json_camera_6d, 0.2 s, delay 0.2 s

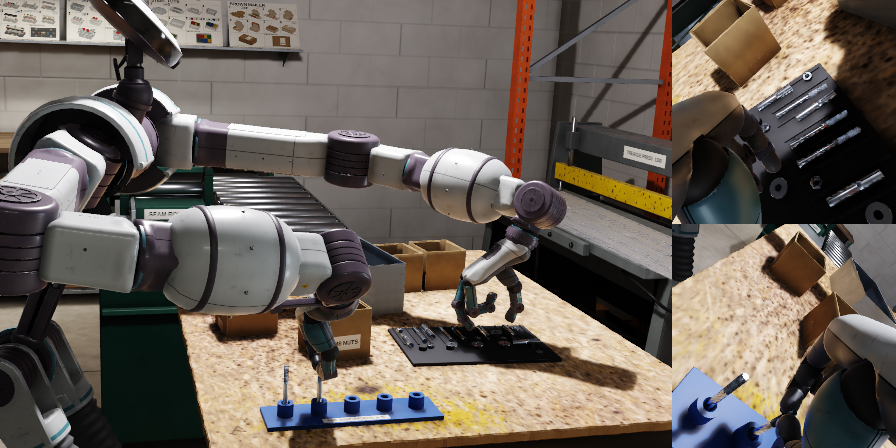R -20 239 1426, 11 94 32, -24 -29 93, 0, tips 24 46 132, 28 69 134, 9 56 79. L 306 192 1772, 13 96 24, 97 -17 15, 41, tips 22 -16 146, 22 -100 148, 9 -55 92. Base. Camera 615, 4 -98 -21
{"right": {"position": [-0.020, 0.239, 1.426], "rotation": [-0.964, 0.183, -0.191, -0.239, -0.288, 0.927], "gripper": 0.000, "thumb": [0.024, 0.046, 0.132], "index": [0.028, 0.069, 0.134], "middle": [0.009, 0.056, 0.079]}, "left": {"position": [0.306, 0.192, 1.772], "rotation": [-0.190, -0.214, 0.958, 0.973, -0.172, 0.155], "gripper": 0.041, "thumb": [0.022, -0.016, 0.146], "index": [0.022, -0.100, 0.148], "middle": [0.009, -0.055, 0.092]}, "base": [0.000, 0.000, 0.000]}

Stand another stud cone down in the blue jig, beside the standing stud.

{"right": {"position": [-0.020, 0.239, 1.426], "rotation": [-0.964, 0.183, -0.191, -0.239, -0.289, 0.927], "gripper": 0.004, "thumb": [0.024, 0.040, 0.133], "index": [0.026, 0.076, 0.134], "middle": [0.009, 0.055, 0.082]}, "left": {"position": [0.306, 0.192, 1.772], "rotation": [-0.190, -0.214, 0.958, 0.973, -0.172, 0.155], "gripper": 0.041, "thumb": [0.022, -0.016, 0.146], "index": [0.022, -0.100, 0.148], "middle": [0.009, -0.055, 0.092]}, "base": [0.000, 0.000, 0.000]}
